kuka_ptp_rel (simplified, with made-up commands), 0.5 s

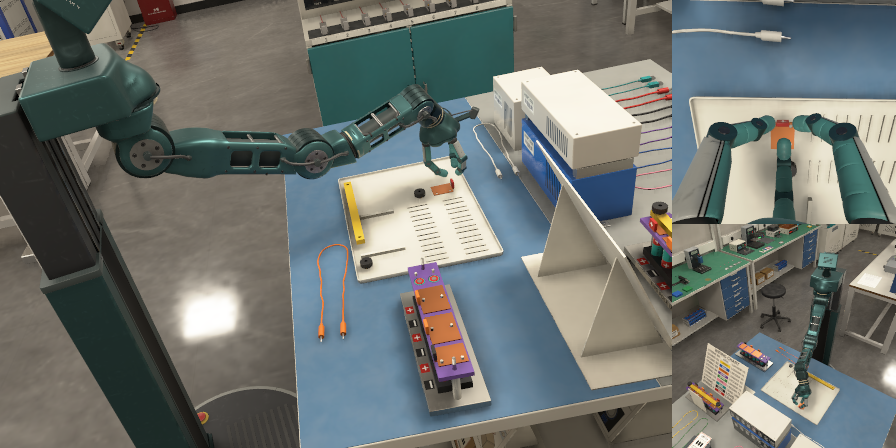R joints -6 60 44 25 -64 130, 744 103 63, 20 -5 -98, -65 -76 -9, 25, tips 0 -21 152, 18 10 152, -18 10 153. Torso joints 582. Base. Camera 202 -1139 880, 15 81 -57, 94 -29 -18

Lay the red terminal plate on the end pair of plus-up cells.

PTP_REL {A1 -0.12, A2 -0.20, A3 -0.63, A4 0.23, A5 1.07, A6 0.17}
